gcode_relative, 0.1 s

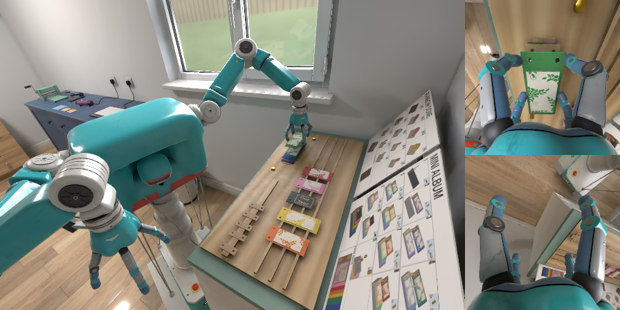R 456 -163 208, -1 -1 -100, 0 100 -1, 126, tips 0 -73 123, 72 0 123, 0 72 123, -72 0 123. L 240 625 71, -1 0 -100, 40 91 -1, 84, tips 0 49 124, 47 0 123, 0 -48 123, -47 0 123. Base. Camera 814 -109 611, -70 44 -56, 60 79 -13

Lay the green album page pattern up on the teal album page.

T2 G91 G1 X-0.4 Y0.3 Z-3.6 A0.3 B-0.2 C-0.5 S68.9
